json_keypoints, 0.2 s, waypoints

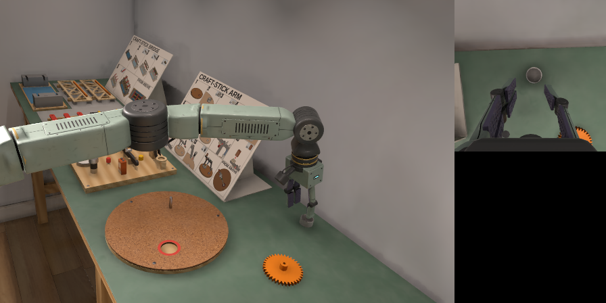R 867 -396 45, 22 -8 -97, -33 -94 1, 53. Base. Camera 82 -665 560, 74 51 -44, 61 -78 13
{"arm": {"points": [841.1, -385.6, 161.8, 879.3, -361.2, 44.8, 855.4, -430.0, 45.4]}, "base": [0.0, 0.0, 0.000]}

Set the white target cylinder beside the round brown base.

{"arm": {"points": [855.2, -391.9, 151.0, 896.9, -368.7, 35.0, 872.1, -437.3, 35.3]}, "base": [-0.2, 0.0, 0.000]}
